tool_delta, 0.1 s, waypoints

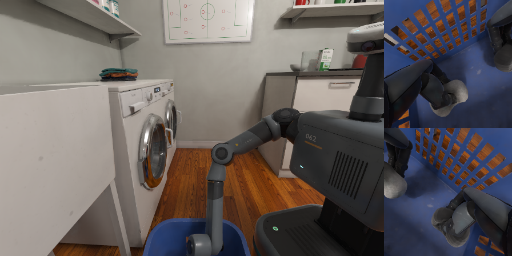R -12 806 373, 36 93 -9, -93 35 -13, 12, tips 18 20 123, 24 48 124, 6 48 125, -13 50 122. L -4 802 211, 32 93 15, 94 -33 4, 13, tips 16 -17 123, 23 -46 123, 6 -47 125, -13 -49 121. Base. Camera 884, 0 31 95, 100 2 0

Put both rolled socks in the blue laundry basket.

R500500501499500500489t500513499i500497499m500501500r500504501 L500500500500500500487t501487499i500501500m500498500r500495501
